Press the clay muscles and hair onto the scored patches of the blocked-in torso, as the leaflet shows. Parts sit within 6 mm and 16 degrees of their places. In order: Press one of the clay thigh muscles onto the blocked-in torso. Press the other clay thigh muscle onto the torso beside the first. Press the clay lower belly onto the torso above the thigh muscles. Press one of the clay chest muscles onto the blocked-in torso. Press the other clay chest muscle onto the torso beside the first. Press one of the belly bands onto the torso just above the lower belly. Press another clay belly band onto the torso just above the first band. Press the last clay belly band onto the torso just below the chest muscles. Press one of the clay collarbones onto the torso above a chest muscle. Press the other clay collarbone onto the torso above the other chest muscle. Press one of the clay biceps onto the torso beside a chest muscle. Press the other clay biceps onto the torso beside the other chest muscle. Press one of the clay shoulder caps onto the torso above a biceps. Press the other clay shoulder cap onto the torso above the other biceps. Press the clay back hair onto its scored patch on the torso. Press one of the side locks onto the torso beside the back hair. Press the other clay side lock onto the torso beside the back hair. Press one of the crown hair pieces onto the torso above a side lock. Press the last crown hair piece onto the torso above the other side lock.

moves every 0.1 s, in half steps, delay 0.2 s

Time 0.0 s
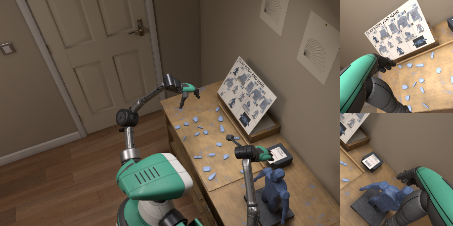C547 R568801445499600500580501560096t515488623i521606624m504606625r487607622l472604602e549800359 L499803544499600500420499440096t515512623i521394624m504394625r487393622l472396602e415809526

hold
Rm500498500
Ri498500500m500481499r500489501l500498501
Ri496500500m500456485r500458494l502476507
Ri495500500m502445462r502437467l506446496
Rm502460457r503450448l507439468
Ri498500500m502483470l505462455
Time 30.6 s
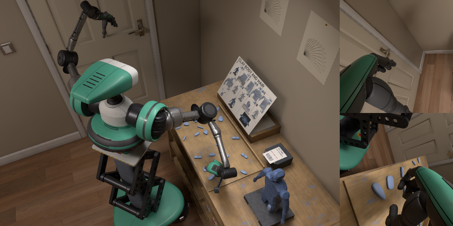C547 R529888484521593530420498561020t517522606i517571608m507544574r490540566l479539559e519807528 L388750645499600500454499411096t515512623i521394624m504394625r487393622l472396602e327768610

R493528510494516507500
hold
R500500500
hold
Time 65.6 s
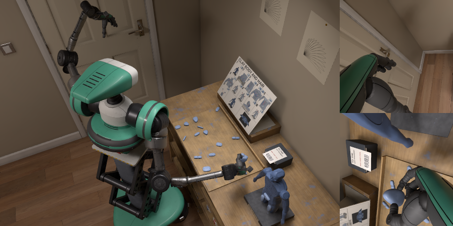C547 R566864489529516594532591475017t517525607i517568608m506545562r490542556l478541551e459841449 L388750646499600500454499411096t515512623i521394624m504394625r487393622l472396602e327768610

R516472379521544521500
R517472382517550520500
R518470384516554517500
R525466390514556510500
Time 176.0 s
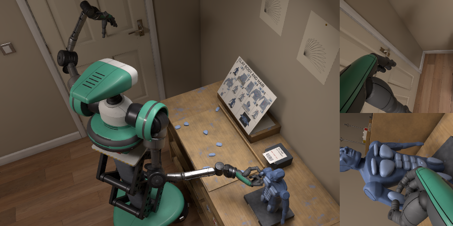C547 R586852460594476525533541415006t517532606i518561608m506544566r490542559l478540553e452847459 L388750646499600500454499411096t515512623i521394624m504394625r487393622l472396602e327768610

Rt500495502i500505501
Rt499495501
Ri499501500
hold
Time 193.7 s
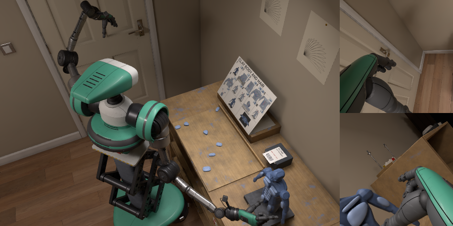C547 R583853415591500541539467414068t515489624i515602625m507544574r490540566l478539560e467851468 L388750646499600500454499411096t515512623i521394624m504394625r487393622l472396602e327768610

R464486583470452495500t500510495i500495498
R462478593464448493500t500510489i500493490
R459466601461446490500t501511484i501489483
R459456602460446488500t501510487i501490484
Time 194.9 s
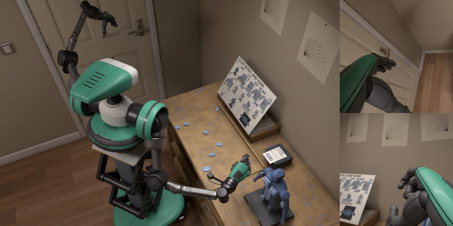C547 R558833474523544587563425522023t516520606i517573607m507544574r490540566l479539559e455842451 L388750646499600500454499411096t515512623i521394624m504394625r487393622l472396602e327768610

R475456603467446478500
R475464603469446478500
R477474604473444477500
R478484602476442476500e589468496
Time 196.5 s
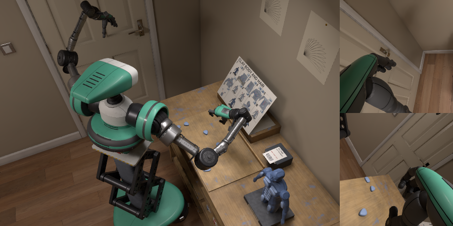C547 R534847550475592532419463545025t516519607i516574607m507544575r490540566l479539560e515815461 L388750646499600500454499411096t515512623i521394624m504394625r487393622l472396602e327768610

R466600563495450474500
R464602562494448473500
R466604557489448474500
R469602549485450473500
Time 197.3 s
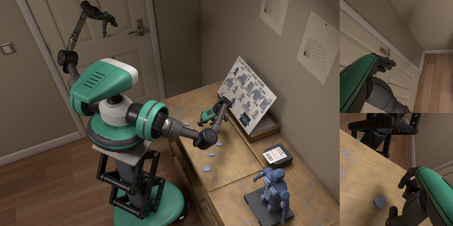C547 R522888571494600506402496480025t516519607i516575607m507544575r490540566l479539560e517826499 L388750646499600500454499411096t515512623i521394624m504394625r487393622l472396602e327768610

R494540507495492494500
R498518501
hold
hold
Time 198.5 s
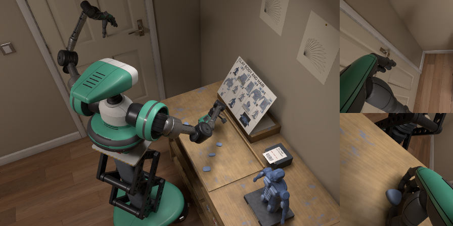C547 R520906572500600500406500465025t516519607i516575607m507544575r490540566l479539560e512830513 L388750646499600500454499411096t515512623i521394624m504394625r487393622l472396602e327768610

hold
hold
Ri499500502
Rt501502500i500498502
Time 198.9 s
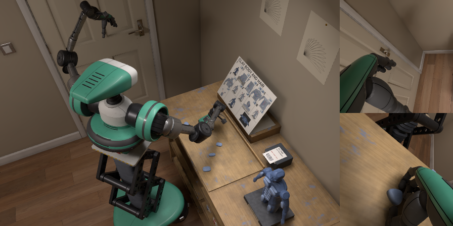C547 R520906572500600501406500465025t516519606i517574606m507544575r490540566l479539560e511830514 L388750645499600500454499411096t515512623i521394624m504394625r487393622l472396602e327768610

R501506498t500504500i500496501
R501502498
Ri500496501
Ri500496501
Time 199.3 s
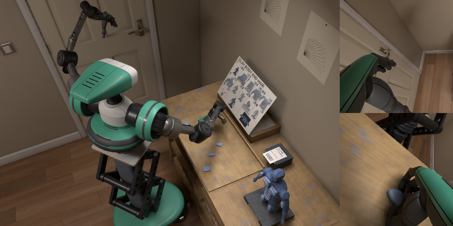C547 R520906572500600500407500464022t516521606i517572606m507544575r490540566l479539560e511830514 L388750646499600500454499411096t515512623i521394624m504394625r487393622l472396602e327768610

Rt501503500
Ri500496501
Rt501503500i501496501
Rt500499500i500499500m500500499
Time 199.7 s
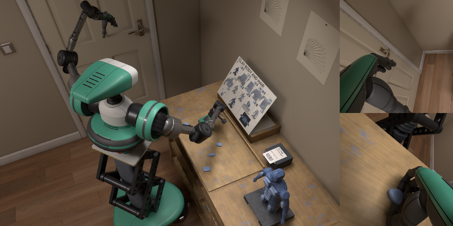C547 R520906572500600500406500465017t517524606i517568607m507544575r490540566l479539560e511830514 L388750646499600500454499411096t515512623i521394624m504394625r487393622l472396602e327768610

Rt499502499i500498499m500500498r500500498l500500498
Rt500505498i501496498m500500497r500500497
Rm500500497r500500497l500500497
R500500500t501505499i501494499m500500497r500500497
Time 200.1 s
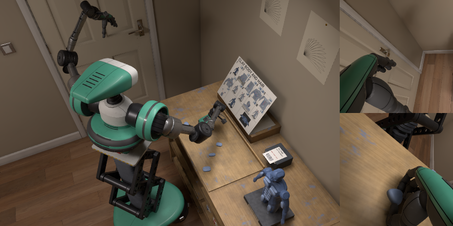C547 R520906572500600500406500465016t517525606i517567606m507544573r490540565l479539559e511830514 L388750646499600500454499411096t515512623i521394624m504394625r487393622l472396602e327768610

Rm500500497r500500497l501500498
Rt500505499m500500497r500500497l501501498
Rm500500497r500500497l500500498
R500492500m500500497l500500498
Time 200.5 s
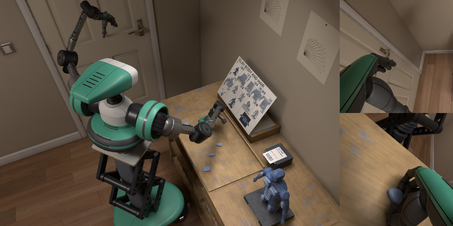C547 R520906572500600500406500465015t517526606i518567607m507544569r490540561l479540556e511830514 L388750646499600500454499411096t515512623i521394624m504394625r487393622l472396602e327768610

R500482500m500500497r500501497l500500498
R500470500
R501458496502500501500m500500497l500501498
R504438495506500500500
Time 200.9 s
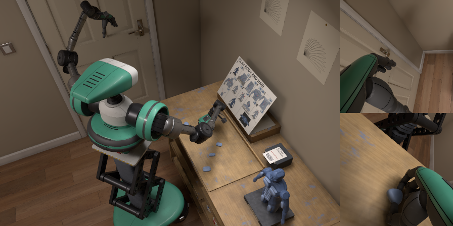C547 R520904572500600501406500465015t517526607i518567607m507544566r490541558l479540553e512830513 L388750646499600500454499411096t515512623i521394624m504394625r487393622l472396602e327768610

R507420492512500502500m500501498r499501499
R514398488518502501500
R522384482523508499500r500501499l500501499e537460426
R531382480522522488500
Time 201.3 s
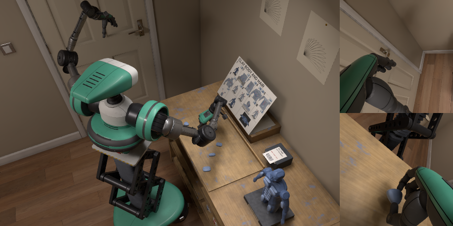C547 R521890571500600507406502465015t517526607i518567607m507545563r490541557l478541552e516828506 L388750646499600500454499411096t515512623i521394624m504394625r487393622l472396602e327768610

R533388481517536478500
R538390478518548476500
R543392475521554479500
R539410476521548487500
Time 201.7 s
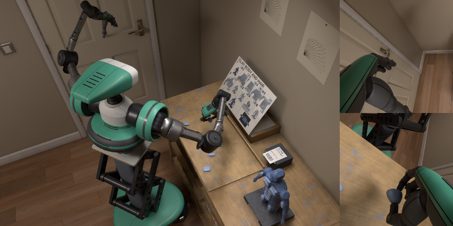C547 R528866568514597520403517484015t517526607i518567607m507545563r490542556l478542551e522818489 L388750646499600500454499411096t515512623i521394624m504394625r487393622l472396602e327768610

R531432480516538494500
R527444485514532496500e500432446
R529444488514530496500e490476457
R535436481517538499500e475536465
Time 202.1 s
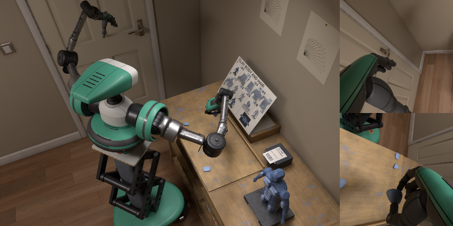C547 R536849563529592525405525518015t517526607i518567607m507545563r490542556l478542551e525802472 L388750646499600500454499411096t515512623i521394624m504394625r487393622l472396602e327768610

R546428472520548502500e464568466
R557420463522556504500e464562473
R561418458521560506500e470548481
R564420453518564510500
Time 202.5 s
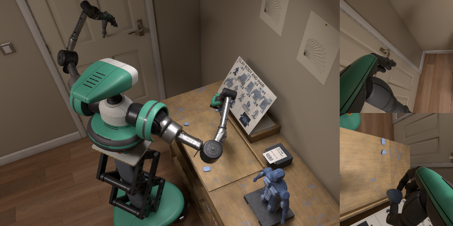C547 R545835559537589527415521548015t517526607i518567607m507545563r490542556l478542551e521805464 L388750646499600500454499411096t515512623i521394624m504394625r487393622l472396602e327768610

R567426451515566513500
R568434449511566514500
R565440444504566514500
R560450439498566512500
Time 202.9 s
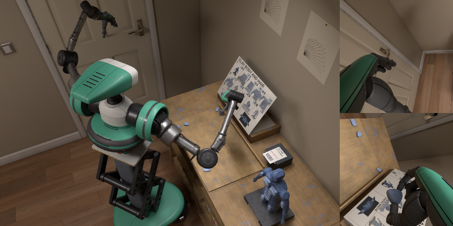C547 R558820549541589520444508582015t517526607i518567607m507545563r490542556l478542551e516813461 L388750646499600500454499411096t515512623i521394624m504394625r487393622l472396602e327768610

R558458434493566510500
R552468430488566507500
R549476429482566503500
R541486427476566495500
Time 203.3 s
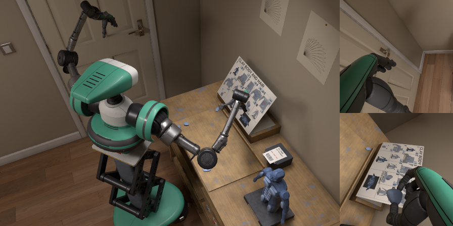C547 R570810536538593500486506599015t517526607i518567607m507545563r490542556l478542551e516811460 L388750646499600500454499411096t515512623i521394624m504394625r487393622l472396602e327768610

R536494423474564490500
R528504421471562485500
R523510417470560481500e487498479
R516518411472558475500e478510475
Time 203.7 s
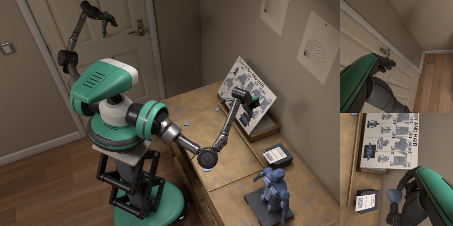C547 R578808519534589469531521593015t517526607i518567607m507545563r490542556l478542551e517808459 L388750646499600500454499411096t515512623i521394624m504394625r487393622l472396602e327768610

R514528404474556469500e467524469
R512538397477554466500
R511546393482550461500
R510554392493546462500
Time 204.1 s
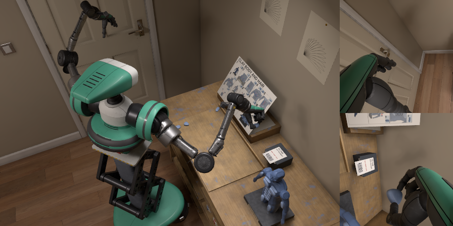C547 R582812500531574441569526568015t517526607i518567607m507545563r490542556l478542551e513810454 L388750646499600500454499411096t515512623i521394624m504394625r487393622l472396602e327768610

R511562395501540463500
R512564405507532471500
R514562419507522477500
R515554436507514485500
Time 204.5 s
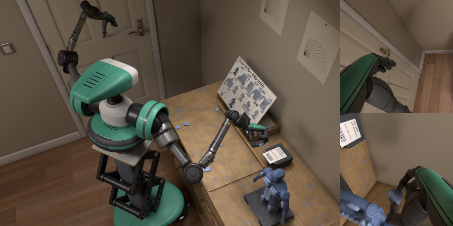C547 R584822477528565430590506542015t517526607i518567607m507545563r490542556l478542551e499821447 L388750646499600500454499411096t515512623i521394624m504394625r487393622l472396602e327768610

R515546450503508490500
R509528469
R504512487
hold
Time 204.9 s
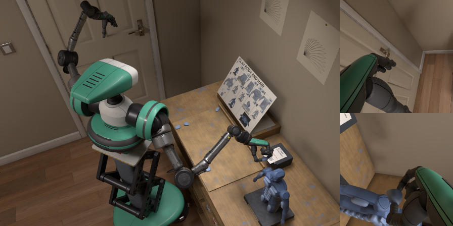C547 R587833465528565430594496533015t517526607i518567607m507545563r490542556l478542551e488828444 L388750646499600500454499411096t515512623i521394624m504394625r487393622l472396602e327768610

R500500500
hold
R502508488498500499500
R506518475497502497500
R507522469497502497500
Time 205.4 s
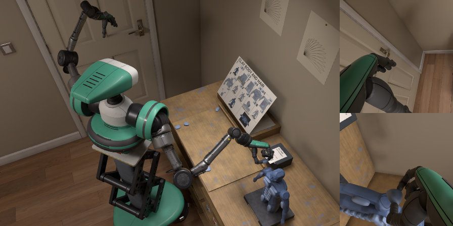C547 R588833464528565429594496534015t517526607i518567607m507545563r490542556l478542551e486828444 L388750646499600500454499411096t515512623i521394624m504394625r487393622l472396602e327768610

R508518475
R506516481
R507516483
R503512489
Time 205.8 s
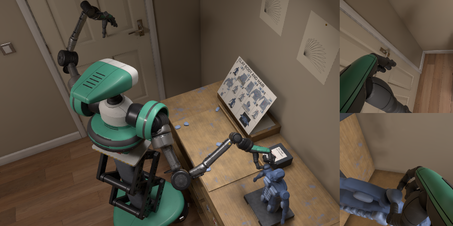C547 R589837458528563428594495533015t517526607i518567607m507545563r490542556l478542551e484829443 L388750646499600500454499411096t515512623i521394624m504394625r487393622l472396602e327768610

hold
hold
hold
R503504497r499501499
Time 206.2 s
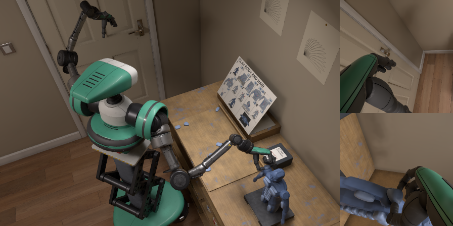C547 R590838458529563428594495533015t517526606i517567607m507545563r490542556l478542551e483829443 L388750646499600499454499411096t515512623i521394624m504394625r487393622l472396602e327768610

R502500499t500502500i500498500r500501500
R502500501t500499500i500500501r500499500
Ri500501500r500499500
Rt500498500i500502500
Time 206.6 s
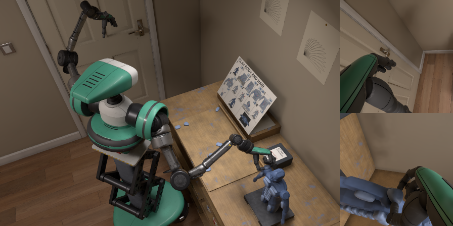C547 R590838457528563428594495533015t517526606i517567607m507545563r490543556l478542551e483829443 L388750646499600500454499411096t515512623i521394624m504394625r487393622l472396602e327768610

Rt500497500i500503499
R501500498t499496501i499504500
Rt499498500i500502500
hold
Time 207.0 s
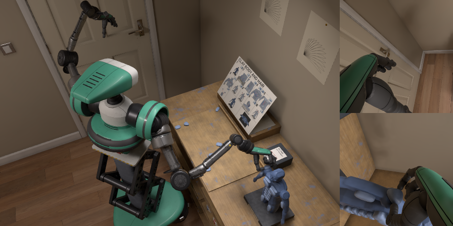C547 R590839457528563428594495533019t517523606i517570607m507545563r490542556l478542551e483829443 L388750646499600500454499411096t515512623i521394624m504394625r487393622l472396602e328768610

Ri500499500
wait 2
R498494506
R494488513
R491482524i500501500m500499504r500499502l500499503
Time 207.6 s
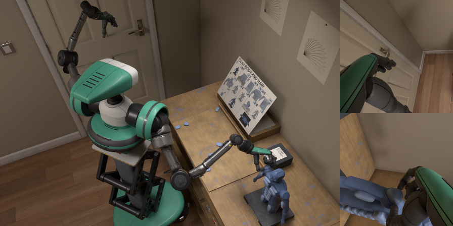C547 R590838457528563428594495533021t516522606i517571607m507545563r490542556l478542551e483829443 L388750646499600500454499411096t515512623i521394624m504394625r487393622l472396602e327768610

R489482530501500502500t500497500i499504500m500498507r500499506
R489496536507494511500m500498507r500499505l501498506
R491516543513486519500m500500506l500499503
R490536555519480529500m500501505r500501504l500500503
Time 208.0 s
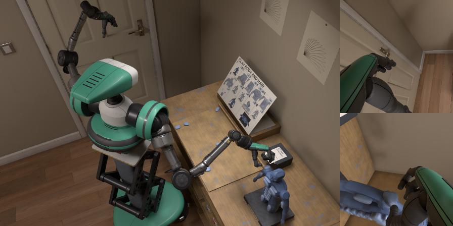C547 R588835462528564429594496533022t516521606i517573607m507543568r490541560l478541554e485829444 L388750646499600500454499411096t515512623i521394624m504394625r487393622l472396602e327768610

R483546570523478536500l500500502
R472554586523478540500r500500502
R462554597523478540500r500500502
R455554599522480538500r500499501l501500501
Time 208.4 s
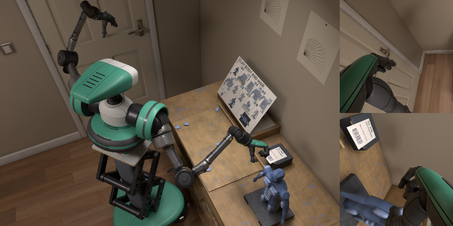C547 R584844475522578442588510546025t516519606i516575607m507544574r490541564l478540558e488829446 L388750646499600500454499411096t515512623i521394624m504394625r487393622l472396602e327768610

R449552600523484536500r500499501e518508522
R445552598521486534500
R443552598520486529500l500499501
R441552597519488527500
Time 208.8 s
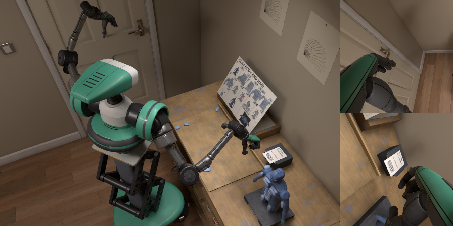C547 R574855497506590456576524560025t516519606i516575607m507544574r490540566l479540559e493831451 L388750646499600500454499411096t515512623i521394624m504394625r487393622l472396602e327768610

R440550597520490525500
R436548595518492522500
R434548595520492518500
R430546594520494517500
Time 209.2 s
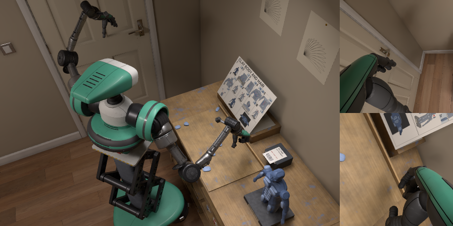C547 R561866517492594468566529569025t516519606i516575607m507544574r490540566l479539560e494835457 L388750646499600500454499411096t515512623i521394624m504394625r487393622l472396602e327768610

R427546591519494514500
R425544590517496512500
R423542590517496512500
R421540589518496510500
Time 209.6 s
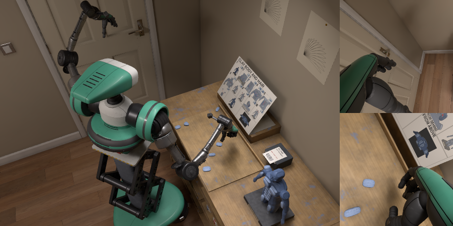C547 R546876537482596479559527576025t516519606i516575607m507544574r490540566l479539560e491841463 L388750646499600500454499411096t515512623i521394624m504394625r487393622l472396602e327768610

R419540588519496508500
R416538585519496506500
R414534585520496504500
R413532582518496501500
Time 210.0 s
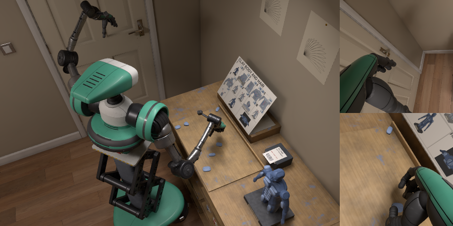C547 R529884555476597490555522580025t516519606i516575607m507544574r490540566l479539560e485847469 L388750646499600500454499411096t515512623i521394624m504394625r487393622l472396602e327768610

R409530581518496501500
R405526580520494502500
R405524578522494503500
R409522573518494501500
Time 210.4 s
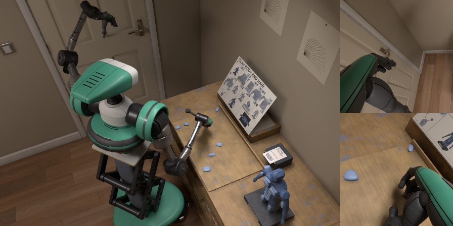C547 R510891573475597502552512584025t516519606i516575607m507544574r490540566l479539560e476852474 L388750646499600500454499411096t515512623i521394624m504394625r487393622l472396602e327768610

R418524565515496498500e476508518
R436526552508500494500e487504515
R457528537504502493500e496502513
R479518521e497502510
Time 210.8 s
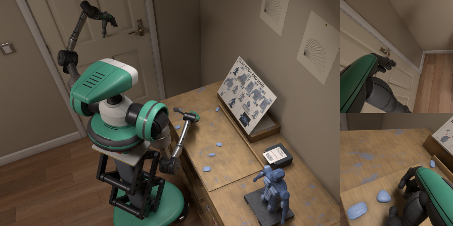C547 R492896588475596512549502587025t516519606i516575607m507544574r490540566l479539560e468855479 L388750646499600500454499411096t515512623i521394624m504394625r487393622l472396602e327768610

Re501502502
R500500500
hold
hold
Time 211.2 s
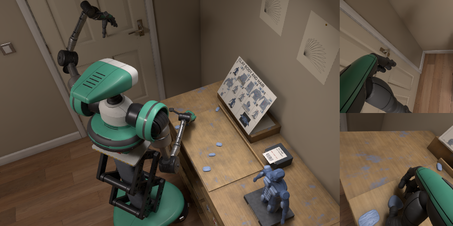C547 R488899592477596514550500587025t516519606i516575607m507544574r490540566l479539560e468855481 L388750646499600500454499411096t515512623i521394624m504394625r487393622l472396602e327768610

hold
R501516496498504499500
R502532494498508499500e499498498
R501534496498506499500e503498497
R501524498
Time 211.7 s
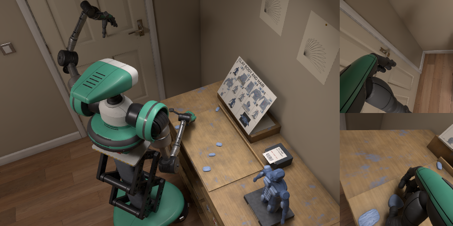C547 R488901591477597513552500586025t516519606i516575607m507544574r490540566l479539560e467855481 L388750646499600500454499411096t515512623i521394624m504394625r487393622l472396602e327768610

R500520500
R500516500
R500510500
Rt502500500
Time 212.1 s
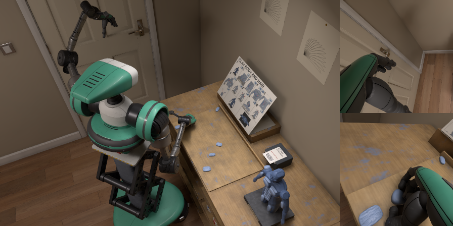C547 R488906591478597513553501585025t516519606i516575607m507544574r490540566l479539560e468855481 L388750646499600500454499411096t515512623i521394624m504394625r487393622l472396602e327768610

Rm499499501
Rt500500501i500499500
R500506500t499502500i500497500m500500499r500501499l500501499
R500504500t500505500i501495499m500500497r500500497l501500497
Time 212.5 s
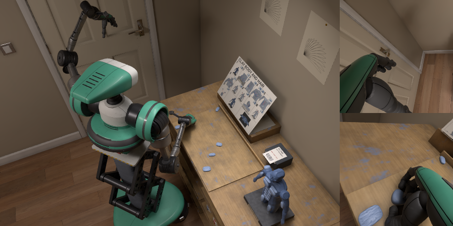C547 R488906591478597513553500585024t517519606i516574607m506543573r490540566l479539560e468855481 L388750646499600500454499411096t515512623i521394624m504394625r487393622l472396602e327768610

R500502500t500506500i501494499l501500497
Rt500506499i501495499m500500497r500500497l501501497
Rt500505499m500500497r500500497l501500497
Rt500505500i500497500m500500497r500500497l500500498
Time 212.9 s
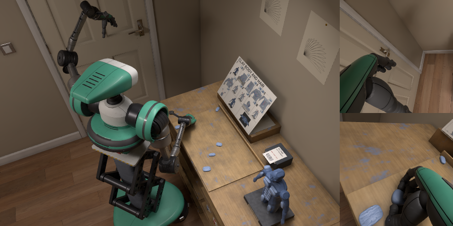C547 R488906591478597513553501585018t517523606i517569606m506543571r490540563l479539557e468855481 L388750646499600500454499411096t515512623i521394624m504394625r487393622l472396602e327768610

Ri500496500m500500497r500500497l500500498
Rt500505499i500495499m500500497r500500497l500500498
Rt500505499i501494499m501500497l500501498
Rt500506499m501500497r500501498l500501498
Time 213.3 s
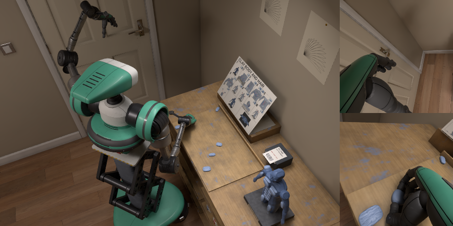C547 R488906591478597513553501585014t517526606i517567607m506543567r491540559l479540554e468855481 L388750646499600500454499411096t515512623i521394624m504394625r487393622l472396602e327768610

Rm500501498
Ri501494498l500501499
Rm500501499r499501499
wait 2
R500494500r500502499
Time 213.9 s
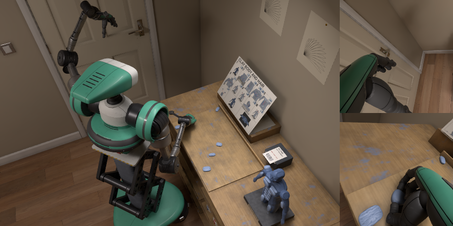C547 R488906591478597513553500585015t517526606i517567607m507545563r490541557l478541551e468855481 L388750646499600500454499411096t515512623i521394624m504394625r487393622l472396602e327768610

R500484500
R502472501t501505498i501495498
R507464496t500503499i500497499
R525456487503502503500t500502499i500498499m500500502r500499502l500500501
R546450472504502507500m500500503
